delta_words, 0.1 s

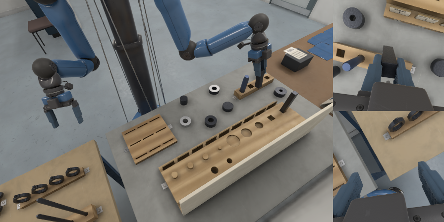R -473 554 404, 7 87 -49, -99 0 -15, 94. L 387 594 658, 24 94 -24, -83 7 -55, 24. Base. Camera 760, -9 79 61, 99 11 0

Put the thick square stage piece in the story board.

R left 1 tipaway 0 L left 2 up 8 near 35 tipnear 6 ccw 1 tipright 7 close 24 B500500500
